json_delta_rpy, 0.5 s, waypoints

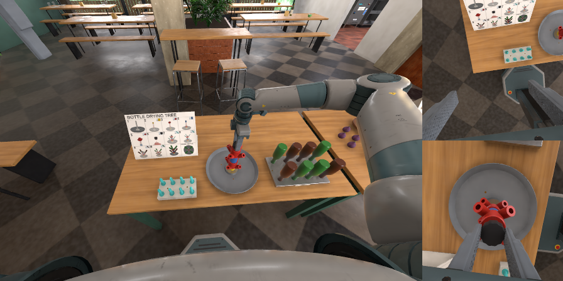R 559 -164 258, 0 -1 -100, -100 2 0, 40. L 447 359 723, 0 0 -100, 0 -100 0, 128. Base. Camera 132 -4 817, 64 -5 -77, -7 -100 0

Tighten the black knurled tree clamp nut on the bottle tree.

{"right": {"position": {"x": 1.3, "y": -0.2, "z": -0.5}, "rotation": {"roll": 0.0, "pitch": 0.1, "yaw": 41.4}, "grip": 0.42}, "left": {"position": {"x": 0.1, "y": -0.1, "z": -0.1}}}
